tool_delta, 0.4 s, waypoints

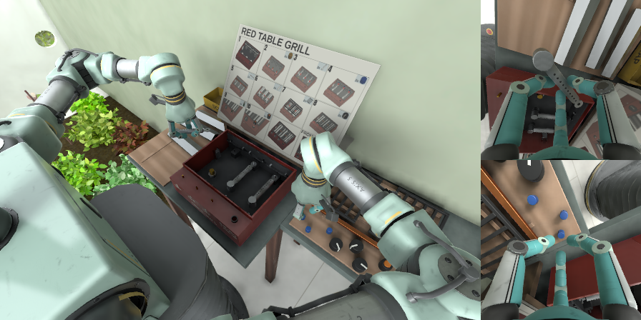R 142 620 329, 0 100 -1, -98 0 18, 23, tips 0 -20 146, 17 10 147, -17 9 146. L -207 538 582, -1 99 13, -12 -13 98, 20, tips 0 19 146, 15 -10 145, -14 -9 145. Base. Camera 676, -5 77 64, 100 7 0

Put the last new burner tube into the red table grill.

R500500500500500500501t500500500i500500500m500500500 L416441506494505434485t500492496i498504499m505508497 B500500500
